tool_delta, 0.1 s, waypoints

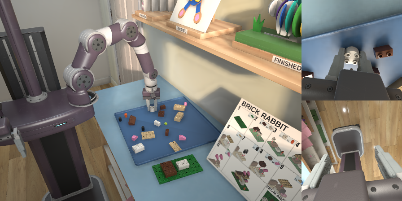R -464 482 487, 0 100 0, -90 0 -43, 94. L -25 719 1084, 0 100 0, 100 0 -6, 30. Base. Camera 742, -2 52 85, 100 5 0

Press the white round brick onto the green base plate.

R500500500 L500500496500500499470 B500500500
